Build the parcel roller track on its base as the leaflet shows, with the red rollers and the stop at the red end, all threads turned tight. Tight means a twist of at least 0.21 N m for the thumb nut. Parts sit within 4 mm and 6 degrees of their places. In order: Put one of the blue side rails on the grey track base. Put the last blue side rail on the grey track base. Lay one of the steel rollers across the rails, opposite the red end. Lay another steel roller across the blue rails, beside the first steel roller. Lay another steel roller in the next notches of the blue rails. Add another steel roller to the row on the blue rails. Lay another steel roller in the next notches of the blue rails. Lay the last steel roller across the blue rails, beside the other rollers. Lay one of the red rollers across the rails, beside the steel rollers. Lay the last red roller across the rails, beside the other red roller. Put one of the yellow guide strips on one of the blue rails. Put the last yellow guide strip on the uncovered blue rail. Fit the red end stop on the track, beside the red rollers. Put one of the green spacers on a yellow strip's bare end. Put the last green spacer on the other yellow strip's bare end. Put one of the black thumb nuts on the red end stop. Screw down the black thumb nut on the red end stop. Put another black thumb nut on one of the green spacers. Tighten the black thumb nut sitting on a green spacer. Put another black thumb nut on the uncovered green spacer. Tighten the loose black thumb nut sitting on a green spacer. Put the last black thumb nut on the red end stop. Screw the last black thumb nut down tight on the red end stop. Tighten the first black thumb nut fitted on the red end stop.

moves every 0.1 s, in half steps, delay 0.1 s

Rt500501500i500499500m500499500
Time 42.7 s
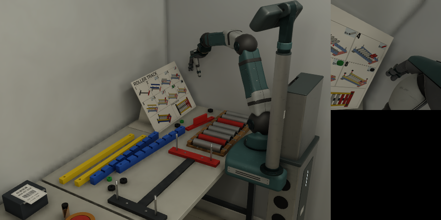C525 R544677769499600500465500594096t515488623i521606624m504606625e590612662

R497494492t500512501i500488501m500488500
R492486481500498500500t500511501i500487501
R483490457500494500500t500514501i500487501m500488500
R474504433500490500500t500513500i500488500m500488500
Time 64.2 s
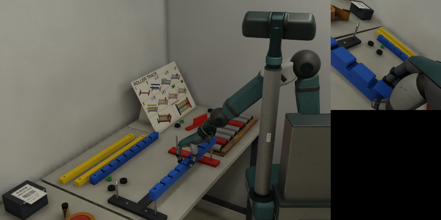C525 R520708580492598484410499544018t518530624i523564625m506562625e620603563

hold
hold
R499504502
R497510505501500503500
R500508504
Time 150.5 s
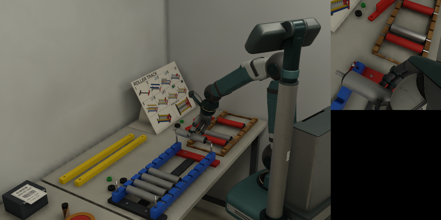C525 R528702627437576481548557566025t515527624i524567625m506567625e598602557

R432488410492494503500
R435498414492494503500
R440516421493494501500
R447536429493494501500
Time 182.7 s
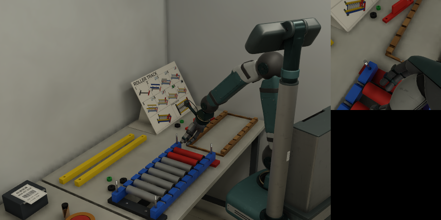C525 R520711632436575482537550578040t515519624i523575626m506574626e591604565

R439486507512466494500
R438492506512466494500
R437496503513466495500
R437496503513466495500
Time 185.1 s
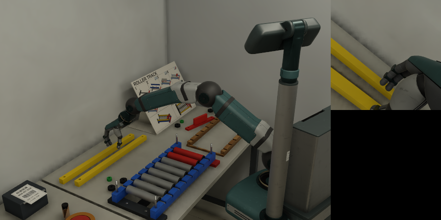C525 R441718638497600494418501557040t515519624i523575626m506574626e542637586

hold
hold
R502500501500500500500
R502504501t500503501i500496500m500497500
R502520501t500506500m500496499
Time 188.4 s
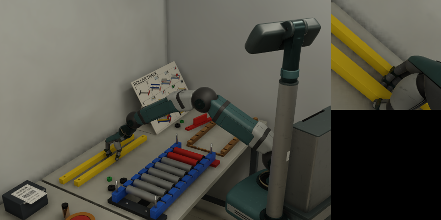C525 R440733638496600494418500557018t516531624i523564625m507563625e538644588

hold
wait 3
R502488501
R502476501
R500460500
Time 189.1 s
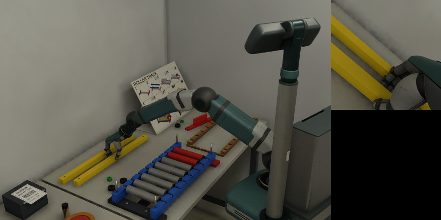C525 R440732638496600494418500557018t516531624i523564625m507563625e538643588

R500448500
R500450500
R500460500
R500478500
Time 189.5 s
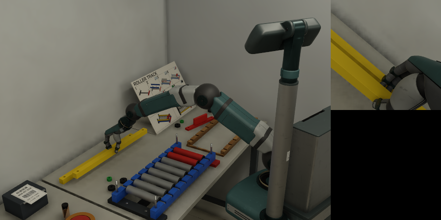C525 R440722638496600494418500557018t516531624i523564625m507563625e540639587

hold
hold
hold
R512482493
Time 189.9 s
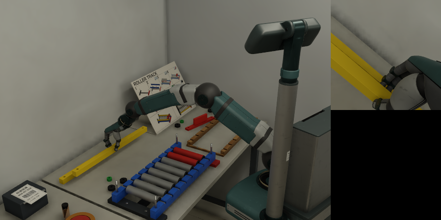C525 R440720638496600494418500557018t516531624i523564625m507563625e541639587

R526466482
R549458461
R569464447
R580464438498498499500
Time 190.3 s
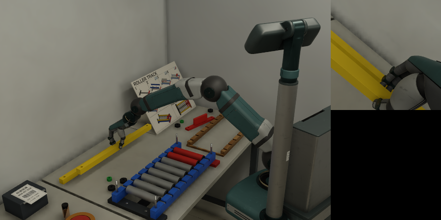C525 R448714632496600494417500556018t516531624i523564625m507563625e546631583

R584466434
R585468432
R584468434498498499500
R580472438
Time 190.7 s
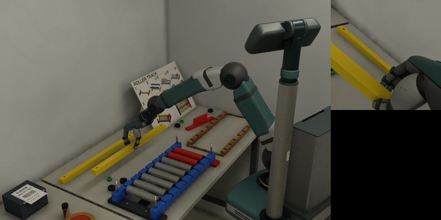C525 R466707618495600493417500556018t516531624i523564625m507563625e562615573

R574478442497498496500
R560490453
R543500465498498499500
R522502482
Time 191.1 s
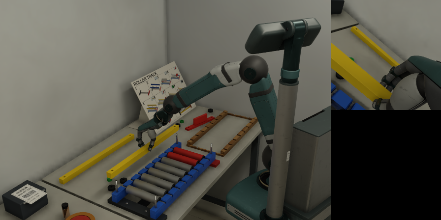C525 R481704606496600492416501554018t516531624i523564625m507563625e577607565

hold
hold
hold
R501502498499500497500
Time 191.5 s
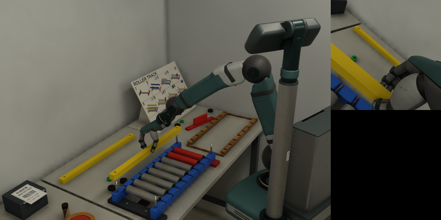C525 R483704605496600492416501554018t516531624i523564625m507563625e579606563

R498508499
R498510499
R500510500
R502514501
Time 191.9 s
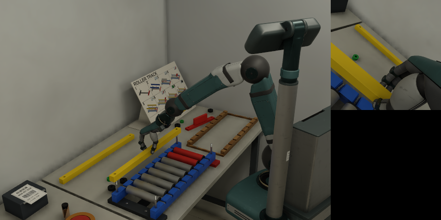C525 R482706605497600491416502554018t516531624i523564625m507563625e578606564

R500516500
R500510500
hold
hold
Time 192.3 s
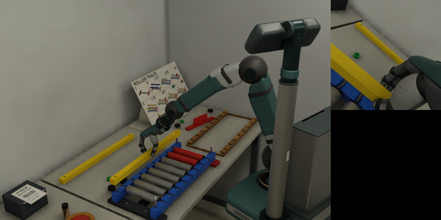C525 R483709605497600491416502554018t516531624i523564625m507563625e576607565

hold
R501506503502500501500
R501512507503500504500
R500510504
R499504502
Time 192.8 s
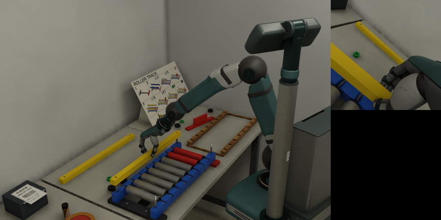C525 R483711605496600492416501554018t516530624i523563625m507563625e576607565

R502504496
R502502490500498500500
R502500492
R502500496
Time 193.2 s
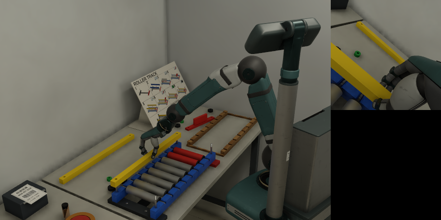C525 R483712604496600493415500553018t516531624i523564625m507563625e576607565

R501500503
R498502508
R498502508500502500500
R499500502
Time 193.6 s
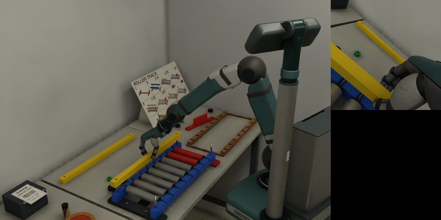C525 R483712605496600493415500553018t516531624i523564625m507563625e575607565

R501502498500500500500
R501504498
R501502498
R501498498
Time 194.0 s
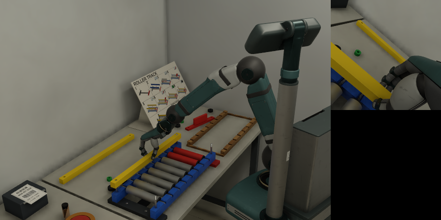C525 R483713605496600493416501554018t516530624i523564625m507563625e575608566

hold
hold
R500514500
R500530500
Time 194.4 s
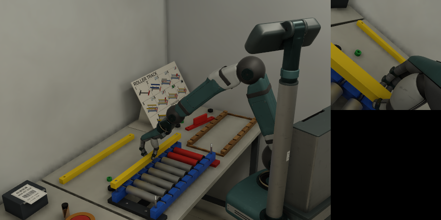C525 R483713605496600493416500554018t516530624i523564625m507563625e575608566

R500532500
R500524500
hold
R500502500
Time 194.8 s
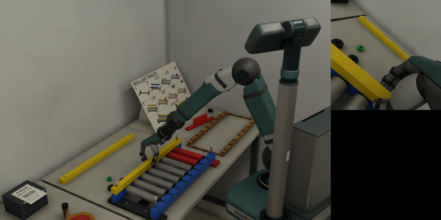C525 R483720605496600492416501554018t516530624i523563625m507563625e571609567

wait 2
R500502500t502515495i499493498m499492497
Rt500499500i500499500m500499500
Rt500498500i500502500m500502500
Rt500496500i500504500m500504500
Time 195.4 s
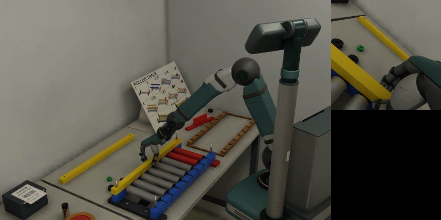C525 R482720605496600493416500554020t516528624i523564625m506564625e571609567

Rt500490500i500511500m500511500
Rt499489500i500512500m500511500
Rt499493500i500506500m500507500
Rt499498500
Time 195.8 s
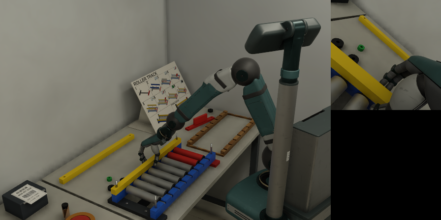C525 R483720605496600492416501554040t516519624i523575625m507574625e571609567

hold
Rt500501500
R496488503t500501500
R493470506
R474466517502500501500
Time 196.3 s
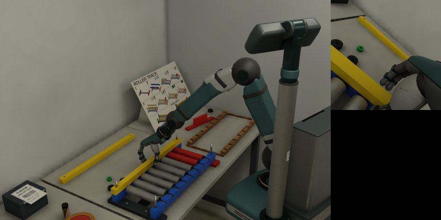C525 R482718605496600492416501554041t515519624i523575625m507575625e571609567

R446476534501502503500
R424486548
R417492554501502503500
R414494555502502505500
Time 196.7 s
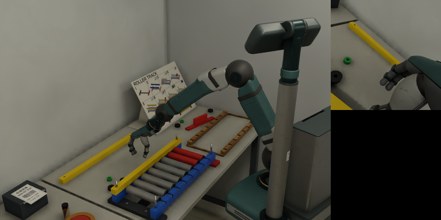C525 R469713613495600493416500555040t515519624i523575625m507575625e566612570

R414496556502502505500
R411496557502502505500
R411498557502502505500
R414500556
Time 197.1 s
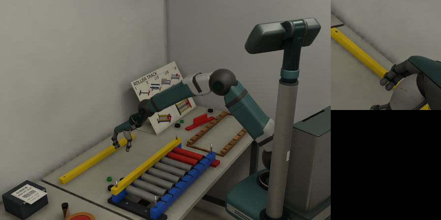C525 R450712626492600494417497556040t515519624i523575625m507575625e553622578

R414502556502502505500
R416510556502502505500
R421520551502502505500
R436528541
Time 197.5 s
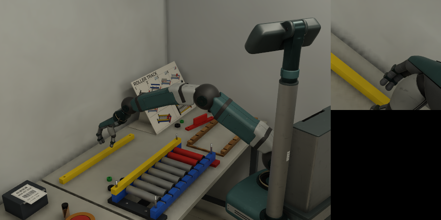C525 R431714638490599495418495557040t515519624i523575625m507575625e540639586

R461536526
R481530513
R493514506
hold
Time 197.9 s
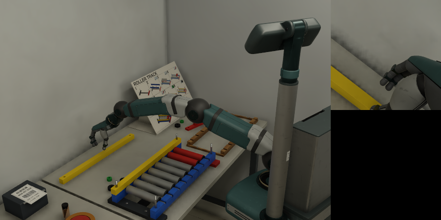C525 R424720643489599496418494557040t515519624i523575625m507575625e532655590

R500500500
hold
hold
R500520500t500503500i500499500m500498500
R500538500499502502500t500511498i500495499m500495498
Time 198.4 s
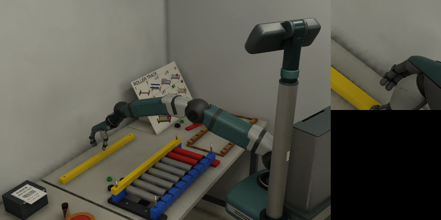C525 R424721643489599496418493557040t515519624i523575625m507575625e532656590

R500544500t500504500i500498500m500498500
R502536501t501511497i500494499m500494498
R502534501t500500501i500500501m500500501
R500530500t500507498i500496499m500496499
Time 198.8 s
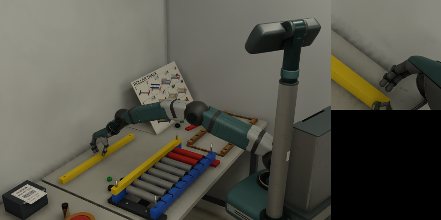C525 R424730643488599496419493558027t516528623i523570625m507570624e531658591

R500518500t499493501i500501500m500501501
Rt499494501i500501500
Rm500502501
R500500500
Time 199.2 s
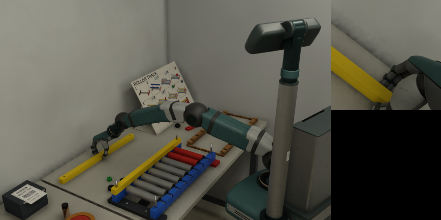C525 R424733643488599496419493558031t515524624i523570625m507570625e531660591

Rt500505500i500496500m500495500
Rm500495500
Rt500506500m500495500
Rt500505500i500496500m500498500
Rt500504500i500496500m500501500
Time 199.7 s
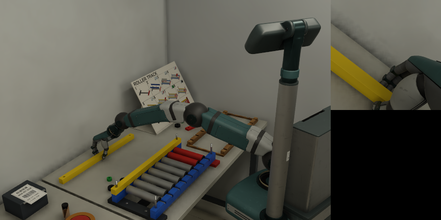C525 R424733643488599496419493558024t515528624i523567625m507566625e531660591

Rt500499500m500501500
Rt501506499i500498500m500496499
Rt502518495i499493498m499490497
Rt503529489i498488496m499486495
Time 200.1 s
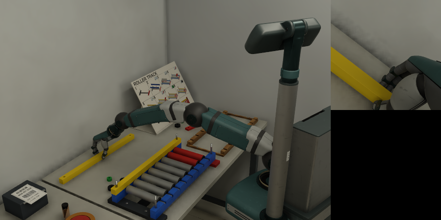C525 R424733643488599496419493558021t515529625i524565626m507565625e531660591

Rt503530487i498486495m499486494
Rt503530488i498485495m499484494
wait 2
Rt504530487
hold
Rt505529488m500485493
hold
Rt505529488
hold
